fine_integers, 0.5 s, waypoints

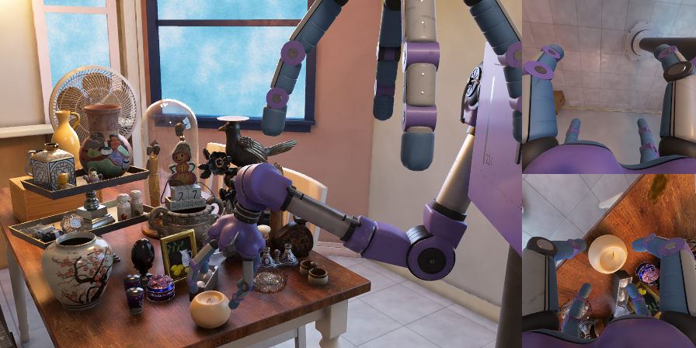R 624 -242 102, 35 0 -94, 65 -72 24, 116, tips 0 -68 179, 68 0 179, 0 68 179, -68 0 179. L 329 363 593, 0 0 -100, 0 -100 0, 195, tips 0 110 179, 110 0 179, 0 -110 179, -110 0 179. Camera 393 825 666, 12 -96 -26, -99 -12 0
62394,-24192,10240,27561,11120,4975,11621,0,-6772,17898,6797,-10,17890,5,6809,17901,-6788,-10,17892,32856,36350,59321,-31413,-1,5,19540,0,10979,17881,10987,0,17877,3,-10986,17877,-10987,-3,17877

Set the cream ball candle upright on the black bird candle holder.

64264,-23905,3953,27441,11391,4892,11651,0,-6825,17891,6831,-10,17893,4,6848,17904,-6825,-10,17895,32856,36351,59321,-31416,0,-1,19540,0,10979,17881,10987,0,17877,3,-10986,17877,-10987,-3,17877
